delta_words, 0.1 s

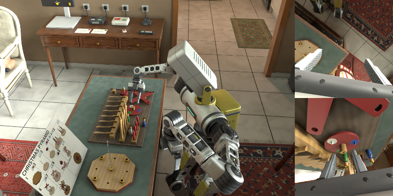R -109 1219 1593, -15 76 -63, 97 0 -23, 39. L 85 946 843, 0 100 0, 32 0 -95, 110. Base. Camera 2097, -1 60 80, 100 2 0

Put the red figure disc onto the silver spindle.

R down 4 near 2 tipaway 0 L right 0 B500500500
